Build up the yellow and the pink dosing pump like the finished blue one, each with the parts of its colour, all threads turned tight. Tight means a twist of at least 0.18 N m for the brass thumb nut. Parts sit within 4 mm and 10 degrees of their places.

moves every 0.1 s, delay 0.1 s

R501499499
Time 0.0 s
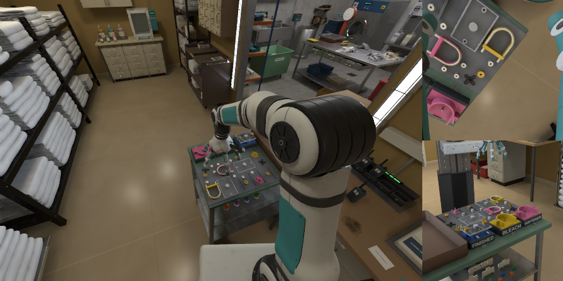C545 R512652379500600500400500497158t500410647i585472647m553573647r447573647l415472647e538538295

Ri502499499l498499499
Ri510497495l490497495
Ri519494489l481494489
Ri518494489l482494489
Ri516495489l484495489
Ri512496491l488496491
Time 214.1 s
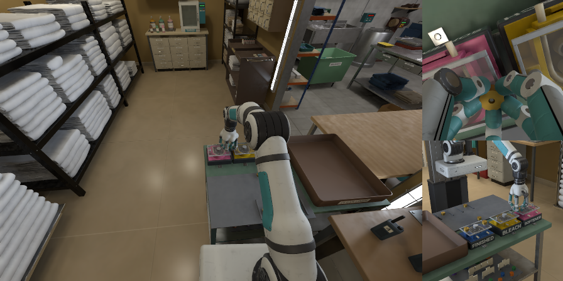C545 R527682425500600500535500406018t500482646i516496646m508515645r490515647l483494647e538571336

hold
Rt500510495i488507493m494489494r504482491l518503490
Rt500503498i497503498m498497498r501495498l506501497
Rt500499500i501500500m501500500r499500500l499500500
R500498499r499500500
Ri501500500m500500499r499500500
Rt500499499m500500499r499500499l500499499
Rt500497499i503500499m501502499r498502499l497498499
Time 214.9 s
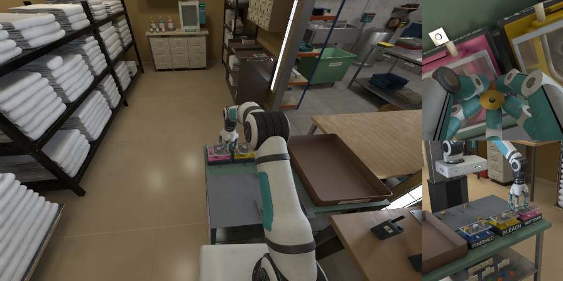C545 R526682425500600500534500406023t500480646i518495647m510516646r489517648l481494647e538571336

Rt500496500i504499499m502503500r497503499l496498500
Rt500498500l497499500
Ri503499500m502501500r498502500l498500500
Rt500500501i502499500m502501500l499500500
Rt500499501m502500501r499500500
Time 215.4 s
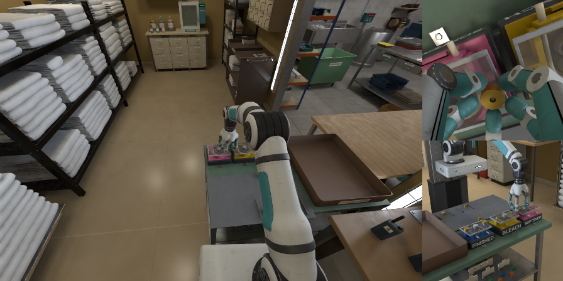C545 R526682425500600500534500406031t500477646i523493646m513519646r486520647l477492646e538571336

hold
Rm501500501
hold
Ri500499500
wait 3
R501500499500489500500
R501500499500476500500
R501499499500464500500
R501498499500455500500
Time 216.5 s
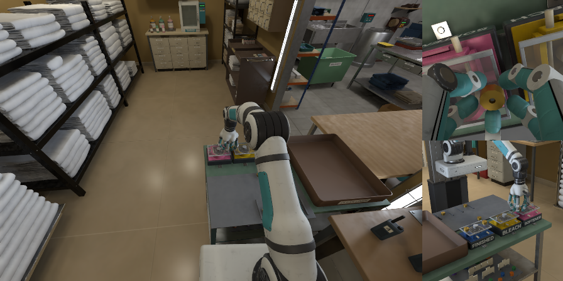C545 R526682425500600500556500417032t500476647i523492646m514519647r486520647l477492646e538571336

R501498499500451500500
R501499499500450501500
R502499499500450501500
R502499499500450500500
R501499499500450500500
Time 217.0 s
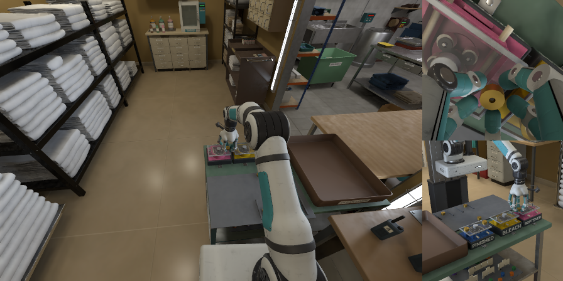C545 R527682425500600500600500497032t500476647i523492646m514519647r486520647l477492646e539571336

R500499499500450500500
R501499499500450500500
R501499499500450500500
R501499499500450500500
R501499499500452500500t500502500i499500500m499498500r501499500l501501500
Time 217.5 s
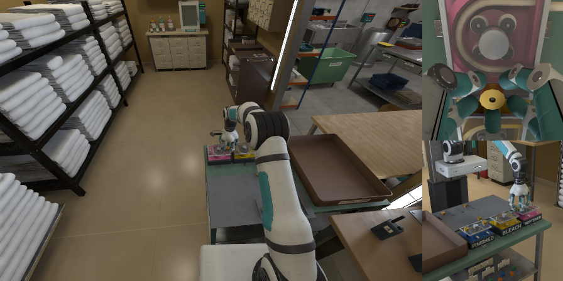C545 R526682425500600500559500581032t500476647i523492646m514519647r486520647l477492646e538571336

R501499499500461500500t500505500i496501500m497495500r503496500l504502500
R501499499500473500500t500505500
R501498499500495500500t500505500i496502500m497495500r503496500l505501500
R501498499500517501500t500501500i496502500m499499499r503496500l505501500
R501499499500534501500i496502500r503496500l505501500
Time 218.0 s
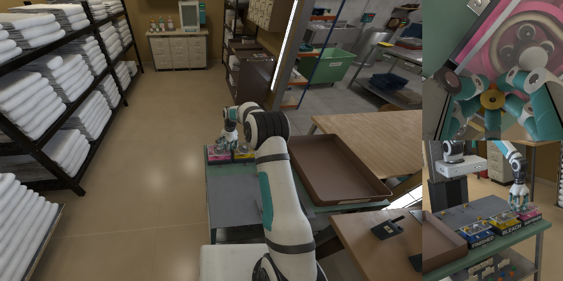C545 R526682425500600500520500598023t500481647i519494646m512516648r489516647l481494647e539571336

R501499499500542500500t500502499i499500500m498498499r500499500l501500500
R501499499500538500500t500509496i492503496m494491496r504492495l507502496
R501499499500530500500t500514493i485507490m490486491r508485489l515504490
R501499499500525500500t500516491i479509486m486482487r512481486l522505486
R501499499500524500500i480510486m485484487l521502487
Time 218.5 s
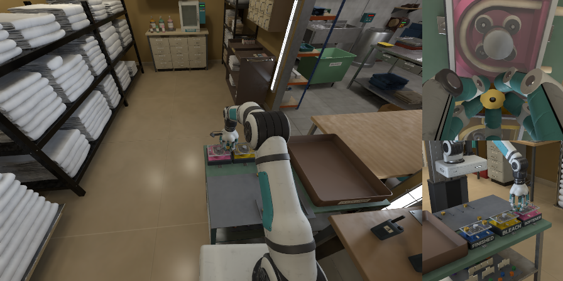C545 R527682425500600500576500565019t500482647i517492646m512513646r491514646l483497646e539571336

R501498500501525500500i481511487m484486488r509482488l521500488
R501498500501523500500i482512488m482487488l521497489
R501498500500514500500i483514488m481488488r506481489l521495489
R501498500500506500500m479489488r505480489l522493489
hold
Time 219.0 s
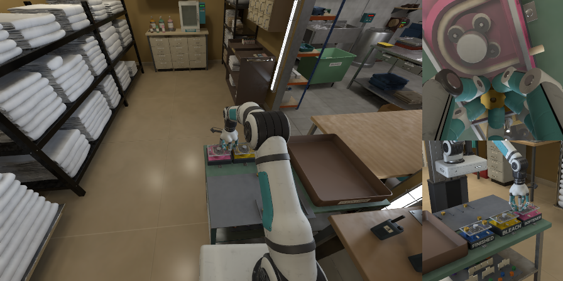C545 R527682425500600500594500535019t500482646i516491646m514511646r494515646l483499646e538571336

Ri483514487m479490488l522492488
Rt500512494i486510491m487489492r504485492l517499491
Rt500504498i495503497m495497497r502495497l506499497
Rt500499500i500498500m501500500r501501500l500501500
Rr500501500
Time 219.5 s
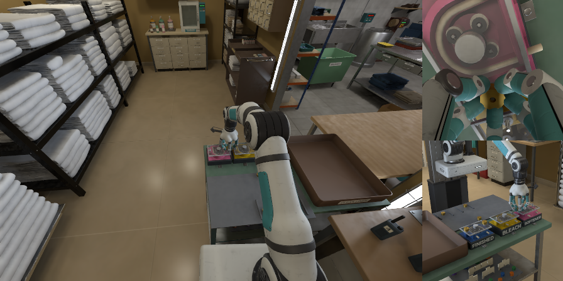C545 R527682425500600500594500534021t500480647i518492646m515512646r492516646l481498647e538571336

Ri500499500m501501500l500499500
Rt500500499i501499499r500500499l500499499
Rt500498499i503499499m502503499r499502499l498498499
Rt500496499i505499500m502505500r496504500l496496499
Rt500496500i504500501m500506501r495503501l496495500
Ri502501501m499505501l498496501
R501497499i501501501r497501501l499498501
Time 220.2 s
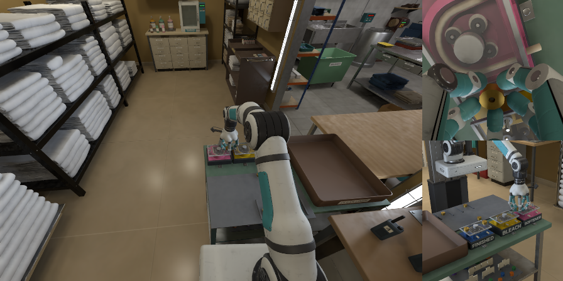C545 R526682425500600500594500534031t500476646i522491646m516517647r488520646l477494646e538571336

R502486498m499502500
R504476497500498500500
R511481490500492500500r499500500
R520492483500485500500
R528503476500473500500l500499500
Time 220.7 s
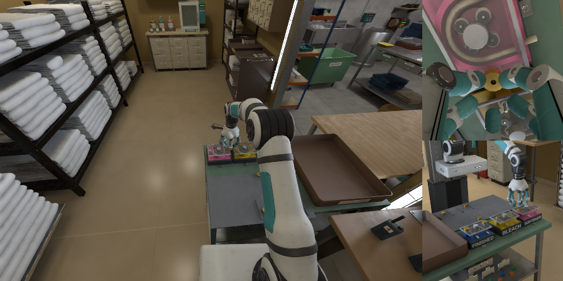C545 R530675423500600500591500542033t500475647i523492647m515520647r486520647l476493647e541564331

R533509472500462500500
R532511473499458500500
R530511475499457500500
R529511475500457500500
R529510475500457500500
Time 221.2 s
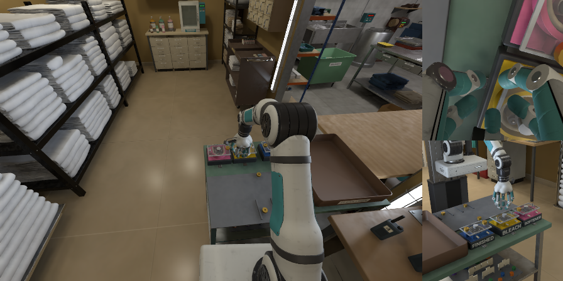C545 R546680409500600500539500592033t500475647i523492647m515520647r486520647l477492647e548557325

R529510475500457500500
R530511475500457500500
R532512473500458499500
R533512472500462499500
R528510476500474500500
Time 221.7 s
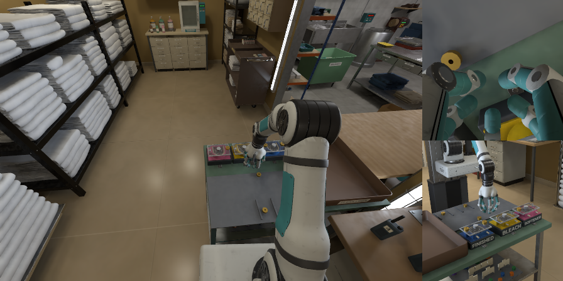C545 R563687395500600501460500592033t500475647i523492647m515520647r485520647l476492647e556554321

R520507482500486500500
R511504490500494499500
hold
R500499499499500500500
hold
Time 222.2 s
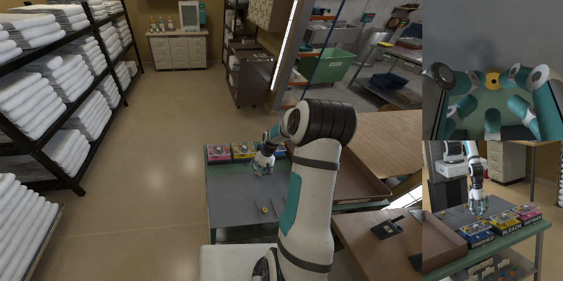C545 R571690389500600500443500582033t500475647i523492647m515520647r485520647l476492647e558553320

hold
R500510499
R500520498t500502500i498501500m499498500r501498500l502501500
R500520498t500505500i495502500m497496500r503495500l505502500
R500514499501501500500t500505500i495502500
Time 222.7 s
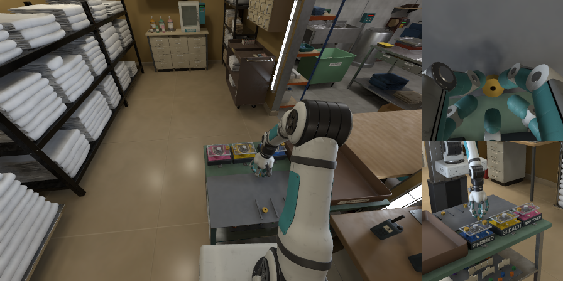C545 R570696389500600500443500582031t500476647i522492647m514519647r486519647l477492647e559556323

R500507499t500505500i495502500m496496500r504495500l505502500
Rt500505500i494502500m496496500r504495500l505502500
Rt500500499i499501500m497495500r501499500l505502500
Rt500502499i497501498m498497498r503496498l503501499
Rt500506497i492503495m496494495r506492495l507502496
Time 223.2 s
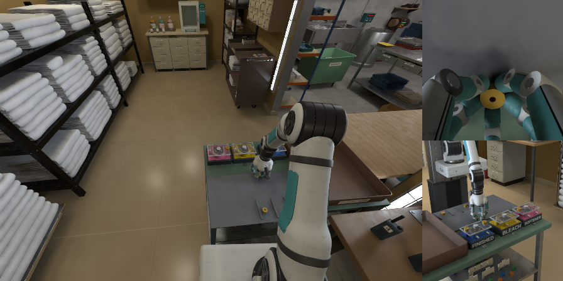C545 R570698389500600500443500582022t500480647i518494648m511515648r488516648l482494648e559557324

Rt500510496i487505493m493491493r508489493l511504493
Rt500510495i487505493m492489493r509488492l512504493
Rl512504493
R500498499
R500490499
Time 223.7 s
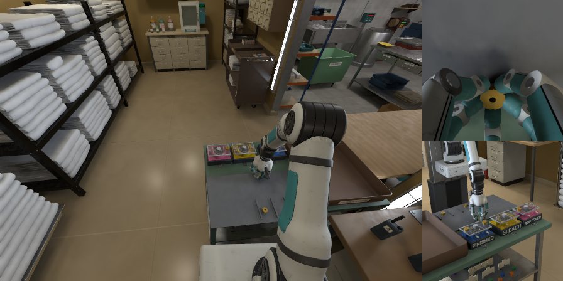C545 R570699389500600500443500582020t500482646i517494647m510515647r490515647l483495647e559557324

R499481500500498500500
R491477504500493500500
R481477509500485500500
R469480515500474500500
R461485518500464500500
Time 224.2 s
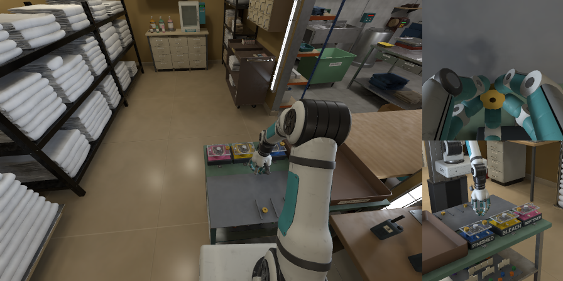C545 R564689392500600500430500571020t500482646i517494647m510515647r490515647l483495647e554553321

R460488518500459500500
R463489517500458500500
R465489516500458500500
R467490515500458501500
R468490515500458501500r507487492
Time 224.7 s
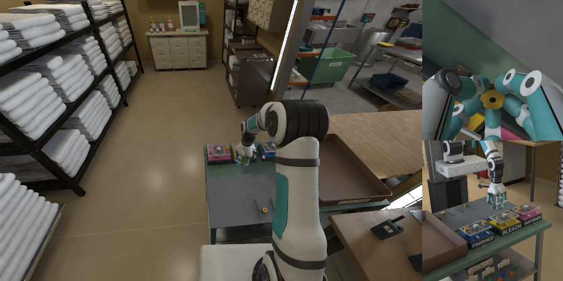C545 R543682402501600500400501500020t500482646i517494647m510515647r490515647l483495647e545555323

R469490515501458500500
R468490515501457500500
R468489515500457501500
R467489516500458501500
R465489517500458500500
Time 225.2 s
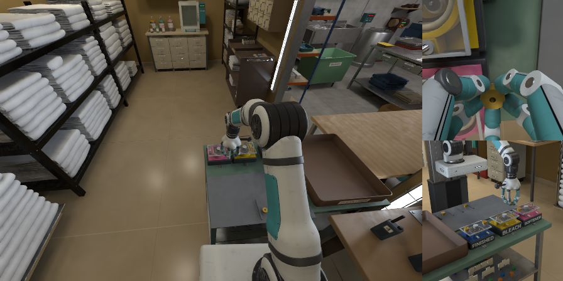C545 R524677410500600500432500427020t500482647i517494647m510515647r489514647l483495647e537559326

R461489518500458500500
R459489519500461501500
R463493517500471501500
R470498514501481500500
R482506508501491500500
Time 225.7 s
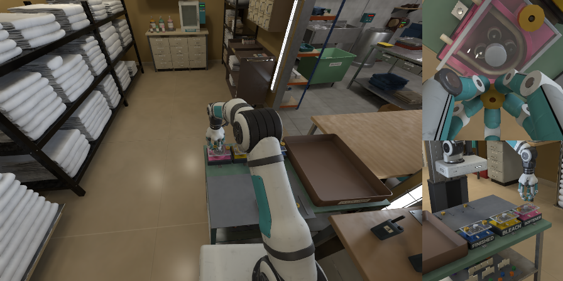C545 R503673420500600499493499400020t500482647i517494647m510515647r489514647l483495647e528568332

R493511503
R499508501500500501500
hold
hold
hold
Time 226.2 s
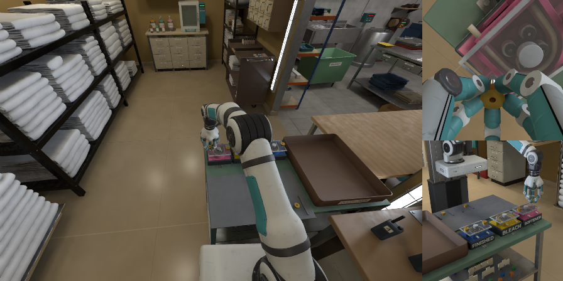C545 R499677422500600500498500400020t500482647i517494647m510515647r489514647l483495647e527571333

R502501499501500500500
R502503499m494489494
R501503498
R501503498
hold
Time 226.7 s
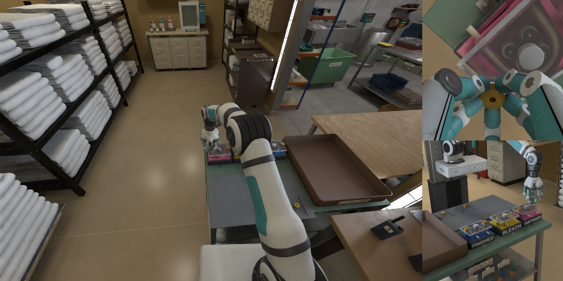C545 R499678422500600501498501400020t500482647i517494647m511514647r489514647l484495647e527572333

hold
hold
R501501499
R501504499
R501505499
R501503499500502500500
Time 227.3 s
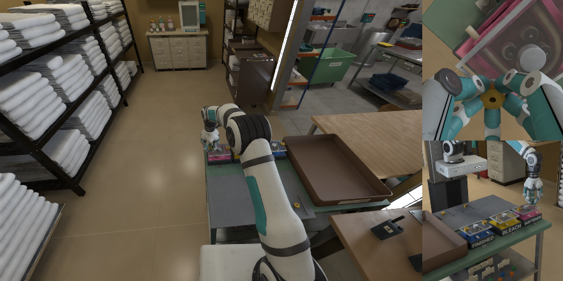C545 R499680422500600500498500400020t500482647i517494647m511514647r489514647l484495647e526572334

R501501499500512500500
R502500499500525500500
R502500499500538500500
R501500499500548500500
R501500499500552500500i488506494m493490494l513502493
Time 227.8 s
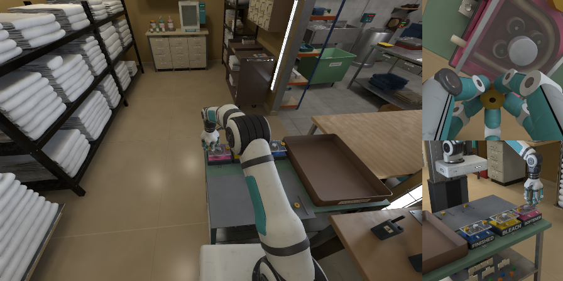C545 R499681422500600500454500411020t500482646i516493647m511514647r489515647l483495647e526573334

R502500500500552500500
R502500500500552500500
R502500499500552500500
R502500499500552500500
R502500500500552501500
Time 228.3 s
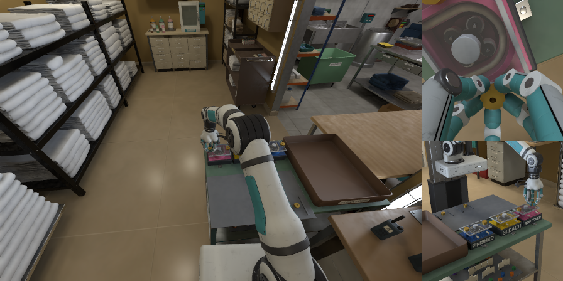C545 R499681423500600500400500491020t500482646i517494647m511514647r489515647l484495646e526573335

R502500500500552501500
R502500499500552500500
R502500499500553500500
R502500499500553500500i488507493m492490494
R502500499500552500500
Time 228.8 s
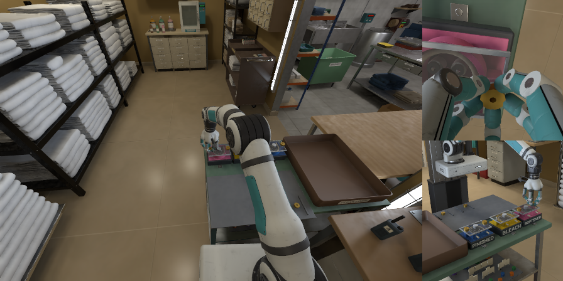C545 R499681423499600500439500579020t500482646i517494647m511514647r489515647l484495646e527573335

R502500499500552501500
R502500499500552501500
R502500499500551500500
R502500499500551500500
R502500499500550500500
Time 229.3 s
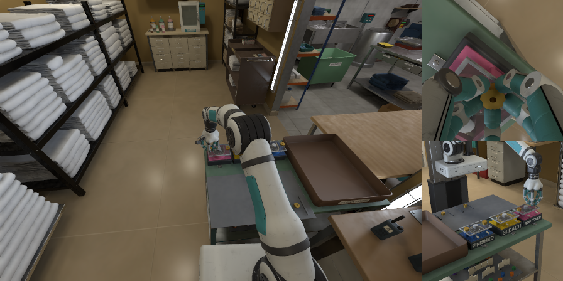C545 R499681422499600500533500594020t500482646i517494647m510514647r489514647l484494646e527573334

R502500499500550500500
R502500499500550500500
R502500499500550500500
R502500499500550500500
R502500499500550500500
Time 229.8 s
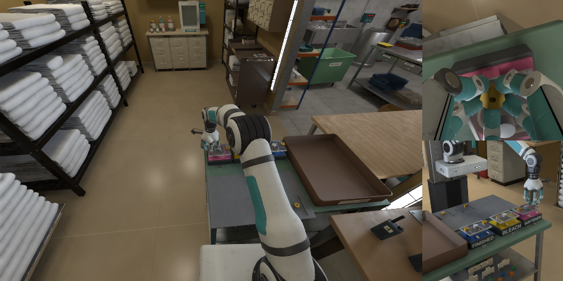C545 R499681422499600501593500536020t500481647i517494647m510514647r489514647l484494646e527573334

R502500499500550500500
R502500499500550500500i487505493m494490494r507489493l512504493
R502500499500550500500
R501500499500548500500t500506497i491504495m496493496r505492495l509503495
R501500499500540500500t500502499i498502499m499498499r502497499l503501499
